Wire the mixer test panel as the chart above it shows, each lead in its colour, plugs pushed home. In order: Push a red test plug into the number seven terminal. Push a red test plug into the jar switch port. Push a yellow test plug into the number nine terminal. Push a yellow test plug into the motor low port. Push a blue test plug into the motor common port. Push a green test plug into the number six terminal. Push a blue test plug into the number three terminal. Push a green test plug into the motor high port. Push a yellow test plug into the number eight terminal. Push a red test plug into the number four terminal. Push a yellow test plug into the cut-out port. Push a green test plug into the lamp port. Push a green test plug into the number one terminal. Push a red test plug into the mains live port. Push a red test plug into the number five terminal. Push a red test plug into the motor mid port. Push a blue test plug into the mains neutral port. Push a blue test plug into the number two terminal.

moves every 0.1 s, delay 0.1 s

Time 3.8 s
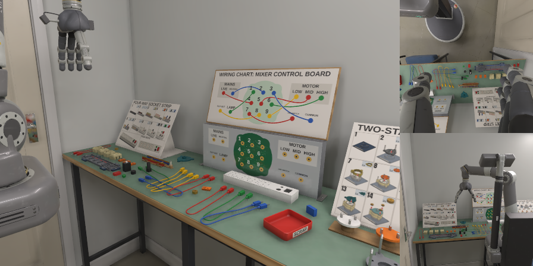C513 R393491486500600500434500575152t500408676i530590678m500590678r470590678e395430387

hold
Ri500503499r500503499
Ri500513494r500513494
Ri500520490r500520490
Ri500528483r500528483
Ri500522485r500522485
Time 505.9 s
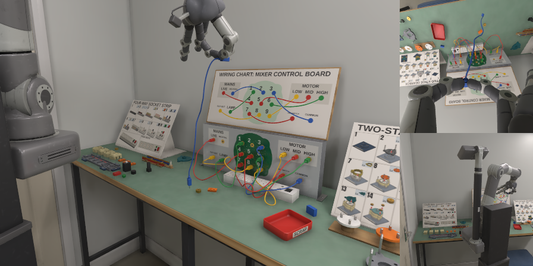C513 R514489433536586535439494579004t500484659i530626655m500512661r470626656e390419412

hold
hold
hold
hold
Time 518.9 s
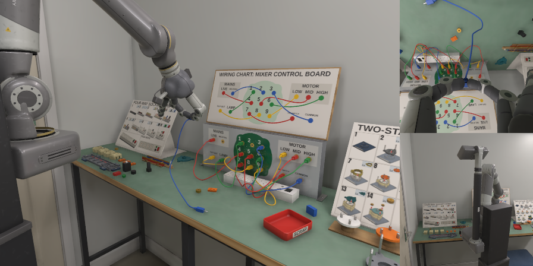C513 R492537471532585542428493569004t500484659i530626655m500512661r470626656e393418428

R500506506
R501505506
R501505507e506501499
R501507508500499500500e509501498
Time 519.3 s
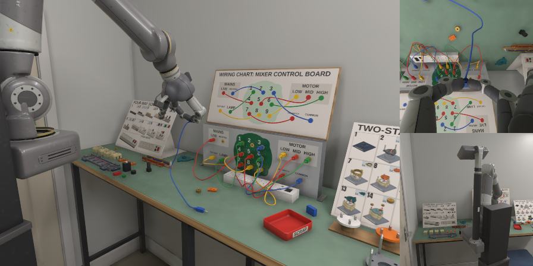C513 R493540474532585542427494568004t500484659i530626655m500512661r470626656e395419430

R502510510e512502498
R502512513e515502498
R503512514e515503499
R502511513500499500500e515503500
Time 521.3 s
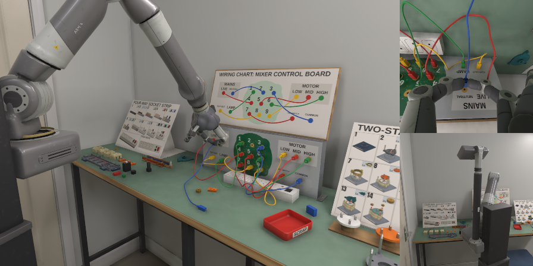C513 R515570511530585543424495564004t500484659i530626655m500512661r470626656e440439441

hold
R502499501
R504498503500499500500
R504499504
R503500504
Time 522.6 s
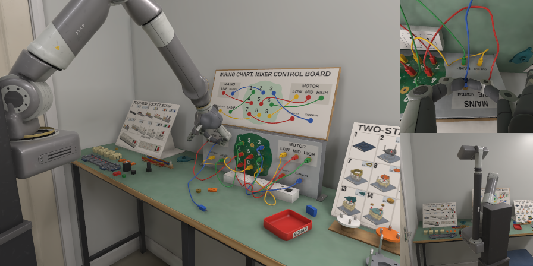C513 R517570513530585543423495564004t500484659i530626655m500512661r470626656e441440443

R506501508
R508502509
R508501509
R507502507
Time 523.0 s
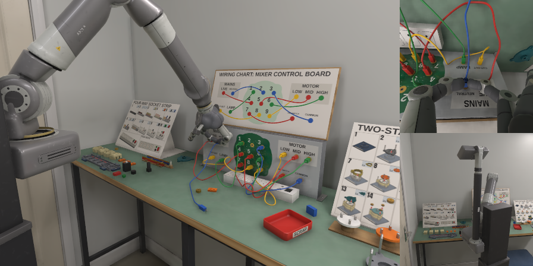C513 R519570516530585543423495564004t500484658i530626655m500512661r470626656e442442446

Rr500501499
hold
hold
R503501502t500507496m500488494
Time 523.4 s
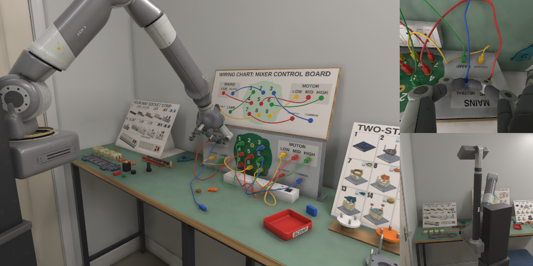C513 R519570516530585543423495564004t500485658i530626655m500512661r470627655e442442446

R500499499t500500501m500499500r500499500
R500499498t500498500m500501500
R499498498t500497500m500503500
R495491493t500495500m500505500r500503497
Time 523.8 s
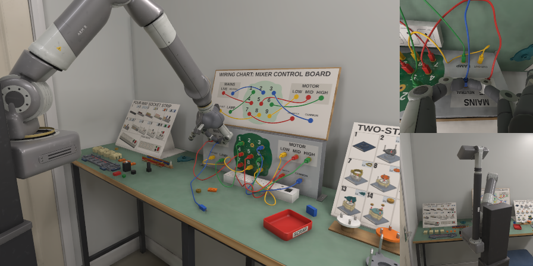C513 R519569516530585543423495564006t500483658i530626655m500513661r470621660e441441445

R490484488t500495500m500507500
R484483479499503501500t500497499i500499501m500505499r500505496
R479486471498507502500m500502499
R481491470497511503500r500502498
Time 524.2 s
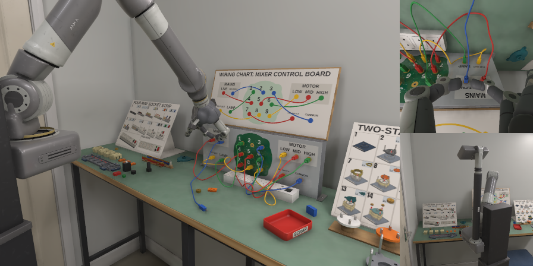C513 R513563506531586541427495568016t500479658i530626656m500519660r470624657e432433441

R486495472497515504500
R491498475497517505500
R493499476497517505500
R494499476497518505500
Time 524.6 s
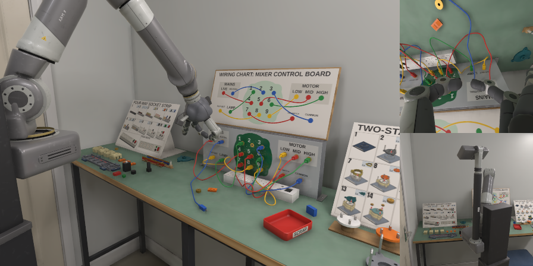C513 R508561494534589529445493583016t500479657i530625656m500519660r470625657e422429445

R494499477497518505500
R495500478498518504500
R495501477498518503500
R495501477499518502500
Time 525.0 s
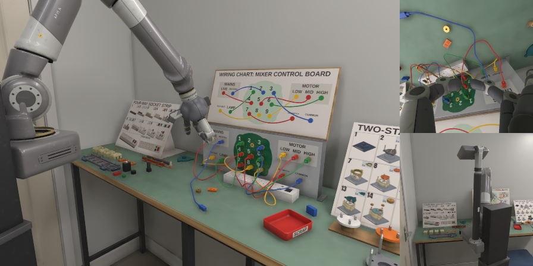C513 R505561483536592516474493596016t500479657i530625656m500519660r470625657e415427450

R495501479499518502500
R495502479499518502500
R496503479500517501500
R496504479500517500500
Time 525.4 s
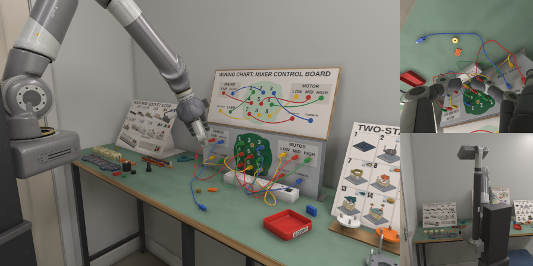C513 R503562474537593508498492600016t500479657i530625656m500519660r470625657e411427454

R496504480499518499500
R496504481499518499500
R495505481499518498500e490506522
R496505481499518498500e490508525
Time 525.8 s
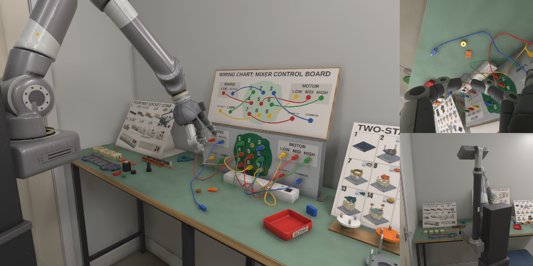C513 R501564464539592496529492595016t500479657i530625656m500519660r470625657e407428461

R496506482499517498500e492509525
R496507482499517497500
R497508482498518497500
R497510483498517497500
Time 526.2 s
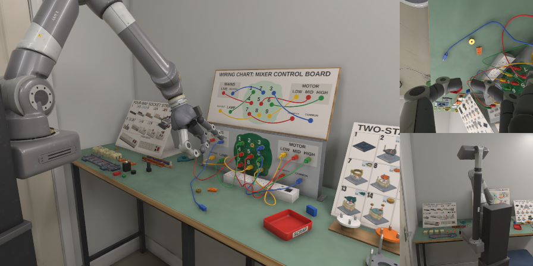C513 R500566456540590486550491586016t500479657i530625656m500519660r470625657e404433472

R496512484497517497500
R496513484497517497500
R497515486496517496500
R497521485495517496500
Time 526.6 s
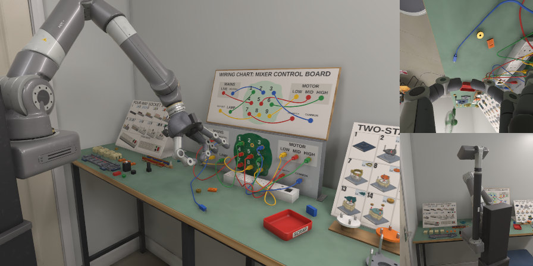C513 R499572449539588471571491570016t500479657i530625656m500519660r470625657e403443487

R497527486495516496500
R498535489496513497500
R498539492497510498500
R499534495
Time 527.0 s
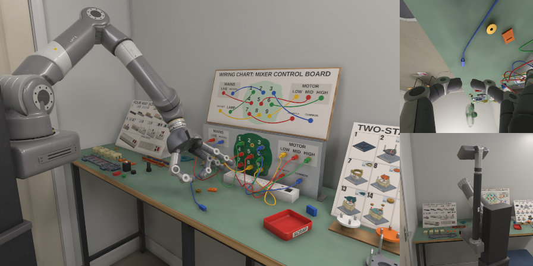C513 R497589443535583457584492553016t500479657i530625656m500519660r470625657e407462502

R500525498500502500500
R499513499
hold
hold
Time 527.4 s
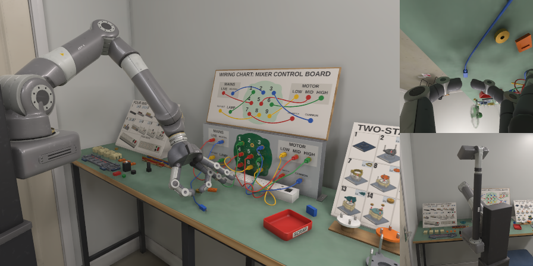C513 R497594443535583457585492552016t500479657i530625656m500519660r470625657e411466504

hold
R502506498500497500500
R504512496500495500500
R504515494500495500500
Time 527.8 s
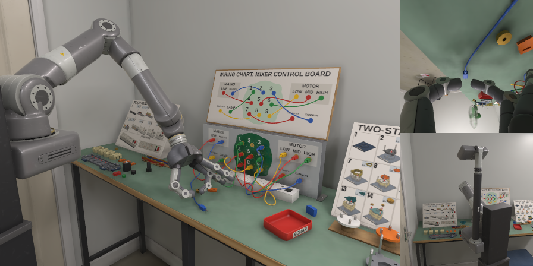C513 R498597442536583458583492555016t500479657i530625656m500519660r470625657e414466502

R503515495
R503511496500498500500
R503508496
hold
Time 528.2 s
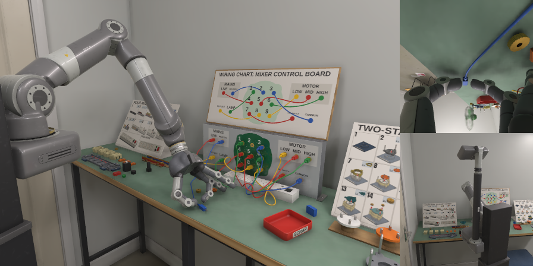C513 R500602440538583459581492558016t500479657i530625656m500519660r470625657e421467500

R500501499
hold
hold
Rt500504501m500496500
Rt500505501m500495500
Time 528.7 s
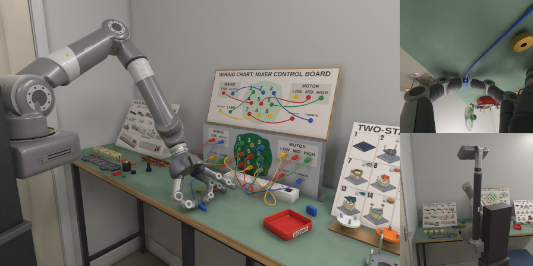C513 R500602440538583460581492558016t500479657i530625656m500519660r470625657e421467500

Rm500495500
Rt500504500m500495500
Rt500504500m500495500
Rt500504500m500495500
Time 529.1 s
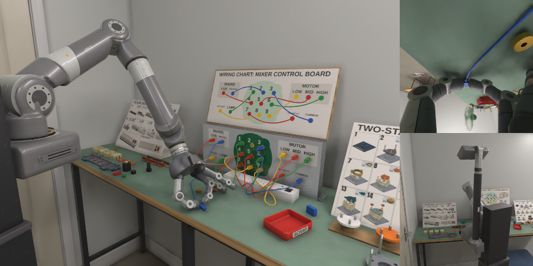C513 R500602440538583460581492558005t500484658i530625656m500513660r470625657e421467500

Rt500501498i500499501m500496497
Rt500506495i500494505m500488492r500495505
Rt500511491i500493506m500480486r500493506
Rt500514491i500493506m500479486r500493506
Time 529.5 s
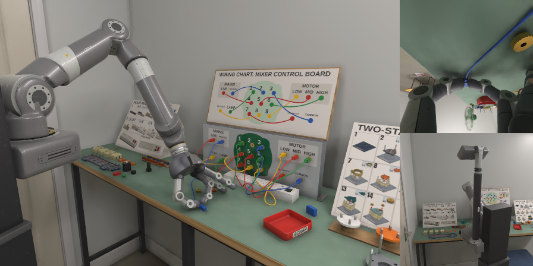C513 R500602440538583460581492558005t500484658i530621660m500512660r470621660e421467500

Ri500492506m500478486r500492506
R500496500t500515491i500492506r500492506
R500492500i500492506r500492506
R499486500500500500500i500492505r500492505
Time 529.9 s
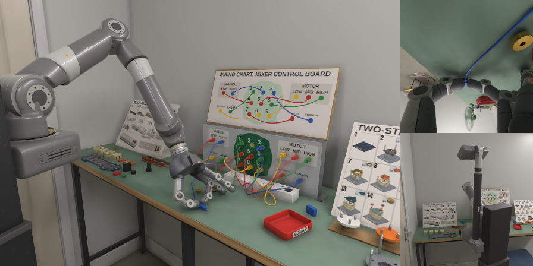C513 R500601440538583460581491558004t500484659i530615665m500512660r470613667e420466499

R499481501i500492505r500492505
R499474502i500492505
R498469503i500492505r500494503e475487502
R498464503500499500500i500492505e472485500
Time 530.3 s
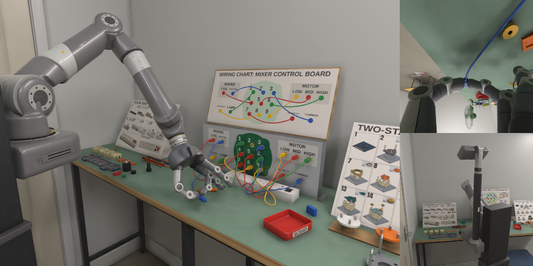C513 R499591441538584460581491559004t500484659i530605671m500512660r470604672e412459499

R499460503500498500500i500493504r500495502e472481496
R500459503499497500500r500495502e473480493
R501460502499496500500e475481491
R502464502499496500500r500496502
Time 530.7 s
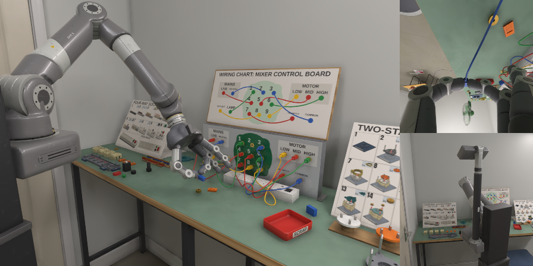C513 R499573442540584462578491562004t500484659i530598675m500512660r470598675e400450495

R502470502499497500500
R502476501499498500500
R501482501500498500500
R501490501
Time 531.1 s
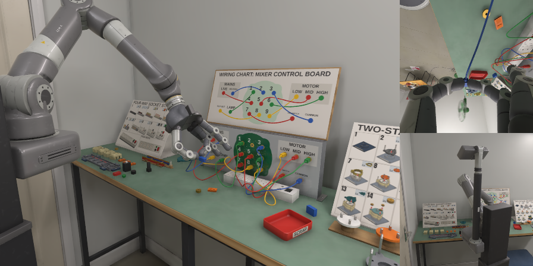C513 R499561443541584464575491565004t500484659i530597676m500512660r470595676e394444491

hold
R501500500499500500500
hold
hold
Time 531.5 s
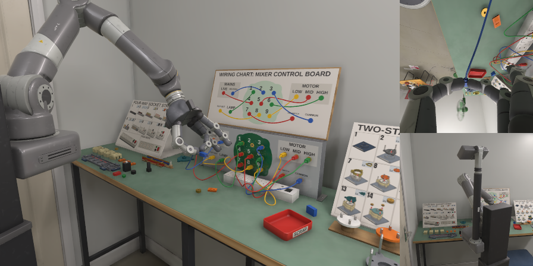C513 R500559443542583464575491566004t500484659i530597676m500512660r470595676e394444491

Ri500508495r500509496
Ri500513492r500513493
Ri500513492r500513493
Ri500513492r500513492
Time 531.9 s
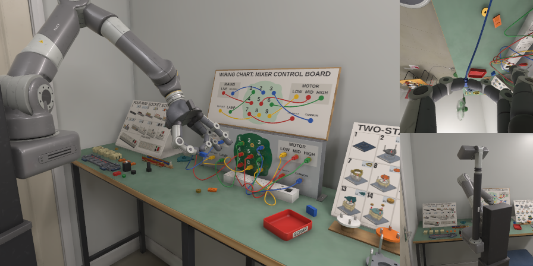C513 R500559443542583464575491566004t500484659i530606670m500512660r470604672e394444491

Ri500512491r500513491
Ri500512491r500512491
Ri500511491r500511491
Rr500509492
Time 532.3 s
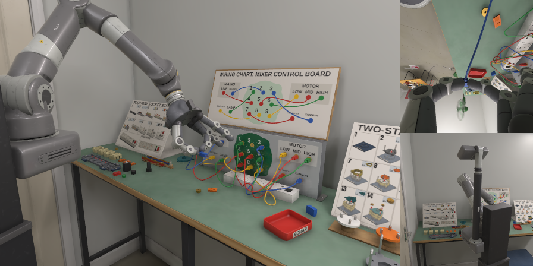C513 R500559443542583464575491566004t500484659i530623658m500512660r470620661e394444491

hold
hold
R503495503501493501500
R506490506502485502500
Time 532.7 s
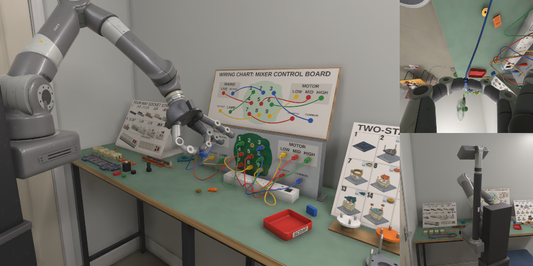C513 R500558444543584466572492569004t500484659i530626656m500512660r470626655e394442488

R508488506502482503500
R509488507501482502500
R509488509501482502500
R509489509501482502500
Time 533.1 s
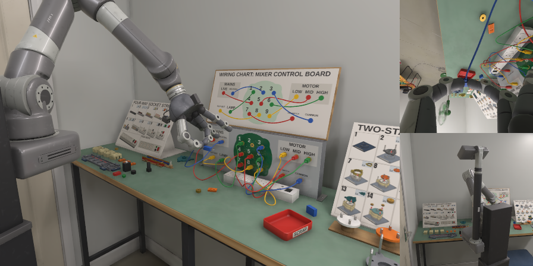C513 R504554447547586478553493585004t500484659i530626656m500512660r470626655e396430471

R510489507501482502500
R510490508501482502500
R509492509500482502500
R509492509500482502500
